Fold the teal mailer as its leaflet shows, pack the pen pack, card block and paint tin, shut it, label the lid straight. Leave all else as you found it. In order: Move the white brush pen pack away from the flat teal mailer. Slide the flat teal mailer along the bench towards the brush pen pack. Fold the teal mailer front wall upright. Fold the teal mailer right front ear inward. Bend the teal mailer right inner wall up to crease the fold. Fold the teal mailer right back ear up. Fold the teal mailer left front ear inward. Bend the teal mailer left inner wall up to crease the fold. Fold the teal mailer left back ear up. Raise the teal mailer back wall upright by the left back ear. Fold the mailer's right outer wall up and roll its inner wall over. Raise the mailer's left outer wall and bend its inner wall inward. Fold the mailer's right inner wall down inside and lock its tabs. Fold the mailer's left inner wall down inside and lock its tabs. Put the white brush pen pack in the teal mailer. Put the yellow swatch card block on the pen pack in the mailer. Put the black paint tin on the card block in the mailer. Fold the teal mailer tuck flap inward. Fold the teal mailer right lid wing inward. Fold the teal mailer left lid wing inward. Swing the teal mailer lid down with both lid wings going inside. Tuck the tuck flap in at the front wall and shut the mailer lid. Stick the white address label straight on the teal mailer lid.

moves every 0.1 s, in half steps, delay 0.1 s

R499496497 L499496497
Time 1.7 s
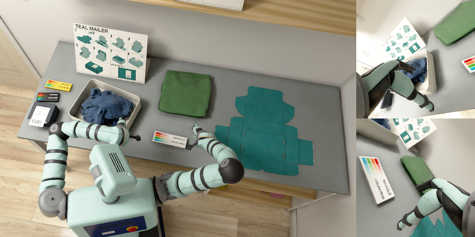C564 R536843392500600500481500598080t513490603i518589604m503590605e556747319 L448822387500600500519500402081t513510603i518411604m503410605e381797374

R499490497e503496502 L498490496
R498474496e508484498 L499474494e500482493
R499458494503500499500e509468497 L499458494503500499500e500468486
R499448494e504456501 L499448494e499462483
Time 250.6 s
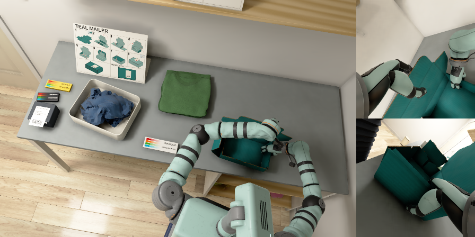C564 R636868379491600503406490533019t513524604i518555605m503556606e660815301 L617803385501600503442503419035t514476604i518427608m504431605e534787370

Li500495496m500490500
Lm500493500
Li500497497m500498500
L495494497
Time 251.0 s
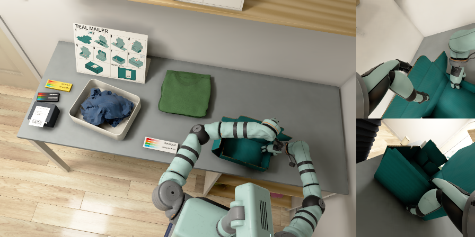C564 R636868379491600503406490533019t513524604i518555605m503556606e660815301 L617803385501600503442503419059t512495605i517423604m504424605e534787370

Li501500500
Li501501501
Li500502501
Li500503501
R497496498502498504500t501507499i500496499m500497499 Li500503501
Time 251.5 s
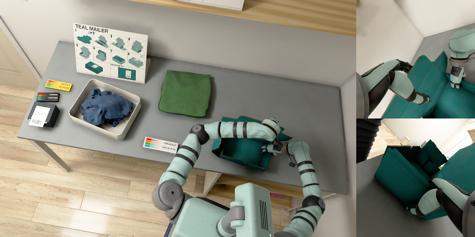C564 R636868379491600503406490533019t513524604i518555605m503556606e660815301 L617803385501600503442503419061t512497605i518422604m504424605e534787370

R495498497505494510500t502517495i499489497m500494497 Li500503501
R495500497505494518500t503526490i499483494m501491496 Li500503501
R501498496506498520500t503527489i499484494m501492497
R502496497507500519500m500494498
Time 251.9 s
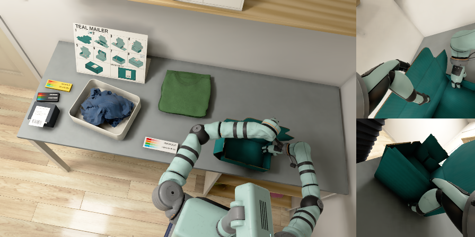C564 R635869379481598506407480530005t513532603i517548603m504550603e659817301 L617803385501600503442503419060t512497605i518425605m504424605e534787370

R502496497507500519500i500487495m500494498
R502498497505502515500t503523489m500493498
Ri499486495
R497500498501500503500t503522490i498487495
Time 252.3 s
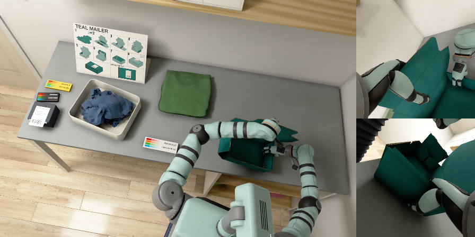C564 R636869378470595510410469529004t513532603i519547604m504549604e657819301 L617803385501600503442503419060t512497605i518425605m504424605e534787370

R497504498t502520491i499489495m500494498
R497508498501500503500t502518492i501490496m500495498
R497510498t502516493i500491496m500496498
R497510498502500501500t501515494i499493497 Li499501500
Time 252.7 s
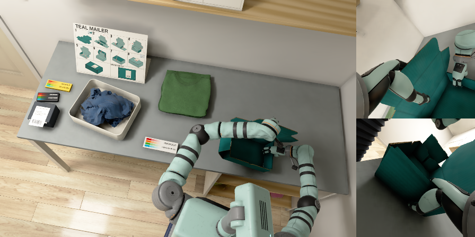C564 R636870379469594510410467529004t513531603i518547604m503549604e656819301 L617803385501600503442503419060t512497605i518425605m504424605e534787370

R497512498t501514494
R498514499t501514495
Li500501500
Rt502516494i500491497
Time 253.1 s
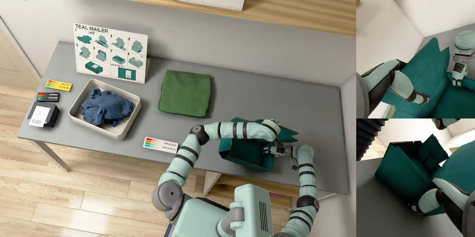C564 R636870379469594510410467528004t513532603i517548604m503550604e656819302 L617802384501600503442503419060t512497605i517424605m504424605e534787370

Rt502517493i500490496
hold
R497512498499500497500
R494510498497502491500
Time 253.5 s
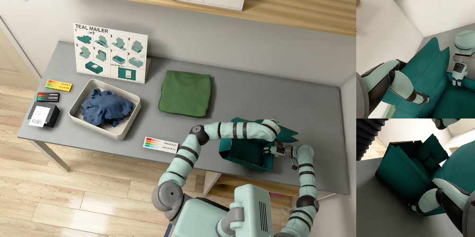C564 R636870379469595510410468528004t513532603i517548604m503550604e656819302 L617802385501600503442503419060t512497605i517424605m504424605e534787370

R493508500494502484500
R493508500493500481500
R491508499494500480500 Li501502501
R493508500494500480500
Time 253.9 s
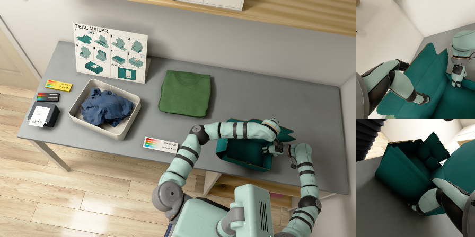C564 R636870379481598507407480530004t513532603i517548604m503550604e657818301 L617802385501600503442503419060t512497605i517424605m504424605e534787370

R493508500492500483500
R496510499494500484500 Li501501500
R496510499496500488500
hold
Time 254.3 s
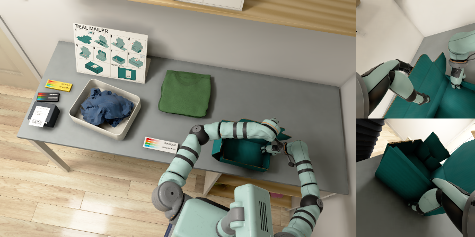C564 R635870379494600503405493530004t513532603i517548604m503550604e658816302 L617802385501600503442503419060t512497605i518425606m504424605e534787370

Li500500499
R498510499498500499500
hold
L500498507
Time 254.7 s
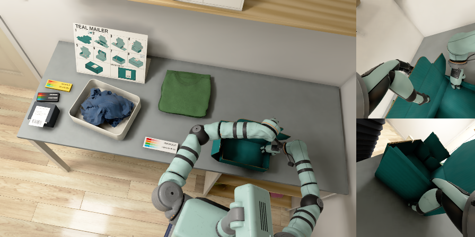C564 R635870379495600502405495530004t513532603i517548604m503550604e658816302 L617802385501600503442503419060t512497605i518425605m504424605e534787370

L502498518
L504498527
L505498532i499500500
L507498533
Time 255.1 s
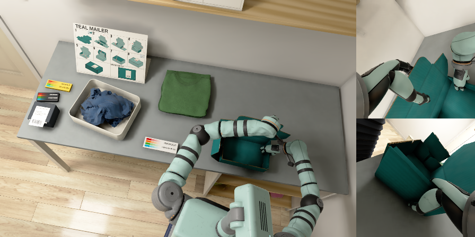C564 R635870379495600502405495530004t513532603i517548604m503550604e658815302 L618802389501600503441502419060t512497605i518425605m504424605e534787370

L505500532
L504500524
L501498510
hold
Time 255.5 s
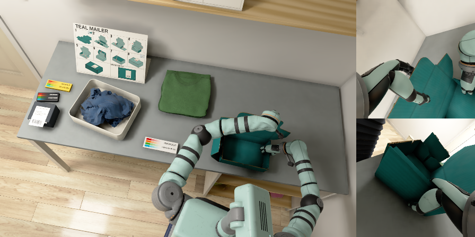C564 R635870379495600502405495530004t513532603i517548604m503550604e658815302 L619803395501600503442502419060t512497605i517425605m504424605e536786369

hold
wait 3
L501500503
Rt503518492
hold
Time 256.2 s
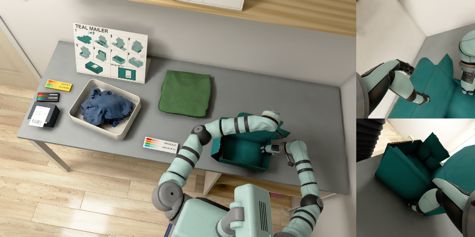C564 R635870379495600502405495530004t513532603i517548604m503550604e658815302 L619803395501600503442503419060t512497605i517425605m504424605e536786369

hold
L501500491504486498500t500495500i501507501m500506501
L502502482506474494500t500490500i501513501m500511501
L503500478508472495500t500489500i500513500m500512500
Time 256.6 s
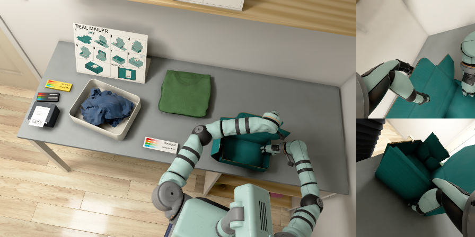C564 R635870379495600502405495530004t513532603i517548604m503550604e658815302 L620803394502600505448505415054t512494605i518428605m504427606e536786369

L504500476507474497500t500490500i500511500m500512500
L503500478507476497500t500490500i500500499m500513500
L501500479509478497500t500490500i500498500m500513500
L499500483509482497500t500489500
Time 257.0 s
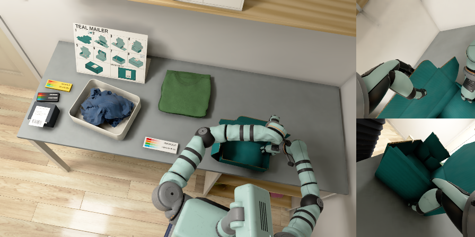C564 R635870379495600502405495530004t513532603i517548604m503550604e658815302 L621803389503599511466512407029t512482605i518438605m504442606e540786367

L499498487508486498500t500491500i500501500m500501499
L500498493506492499500t501498498i500505499m500502498
L499498497504496498500t501494497i500509499m500504498
L499498502503500499500t502488494i499512497m500507497
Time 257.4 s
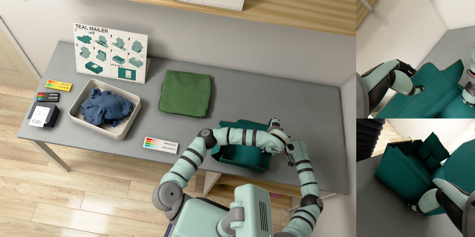C564 R635870379495600502405495530004t513532603i517548604m503550604e658815302 L621803387504598517474518405018t513473604i518439605m503446606e542787366

L498496506t501488495i499510498m500507497
L500496507t501489496i500509498m500508497
L500496507m500507498
L499496504
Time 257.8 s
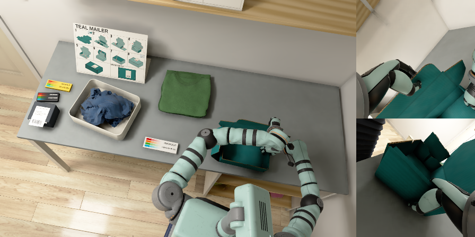C564 R635870379495600502405495530004t513532603i517548604m503550604e658815302 L621803388504598518474518405000t514463600i517450603m503451604e542787366

Lt500493498i500505499m501507498
Lm501507498
Lt501492497i499506498m501508498
Lt501491497
Lt501490496m500509497
Lt501492497i500504498m500506497
L499500504t500498499i500501500m500502499
